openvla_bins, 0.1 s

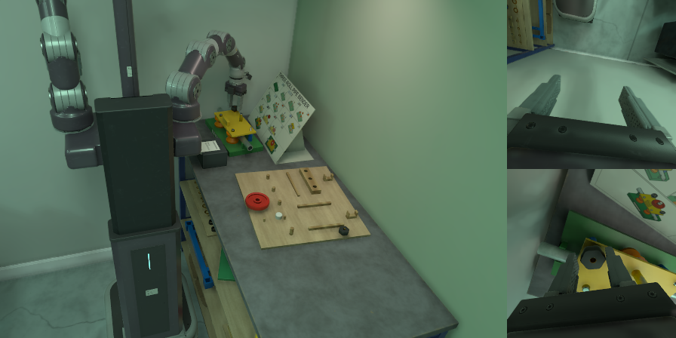R -92 -309 2098, -7 82 57, 85 35 -39, 44. L -732 -376 1665, -8 81 58, -94 13 -31, 94. Base. Camera 1082, 8 -81 -58

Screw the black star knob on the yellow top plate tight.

128 128 128 128 128 128 2 128 128 128 128 128 128 255 128 128 128
